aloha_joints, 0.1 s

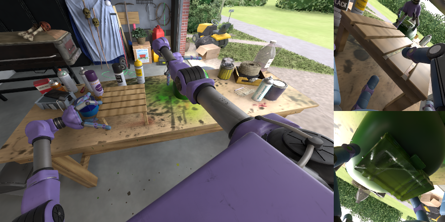R joints 76 13 19 4 -120 46, 735 -597 155, -20 -61 -77, 93 -36 4, 156, tips 0 -88 179, 146 0 157, 0 88 179, -146 0 157. L joints 37 2 59 114 -100 116, 731 17 111, 15 -98 -14, -18 -16 97, 76, tips 0 48 179, 143 0 160, 0 -48 179, -143 0 160. Camera 88 -43 630, 59 -37 -72, -53 -85 0
[0.647, 0.033, 1.028, 1.983, -1.743, 2.023, 0.39, 0.000, 0.048, 0.179, 0.143, 0.000, 0.160, 0.000, -0.048, 0.179, -0.143, 0.000, 0.160, 1.319, 0.234, 0.329, 0.073, -2.098, 0.802, 0.80, 0.000, -0.088, 0.179, 0.146, 0.000, 0.157, 0.000, 0.088, 0.179, -0.146, 0.000, 0.157]

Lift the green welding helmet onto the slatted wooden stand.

[0.644, 0.014, 1.034, 1.962, -1.731, 2.022, 0.39, 0.000, 0.048, 0.179, 0.147, 0.000, 0.156, 0.000, -0.048, 0.179, -0.147, 0.000, 0.156, 1.301, 0.238, 0.334, 0.068, -2.077, 0.796, 0.80, 0.000, -0.088, 0.179, 0.146, 0.000, 0.157, 0.000, 0.088, 0.179, -0.146, 0.000, 0.157]
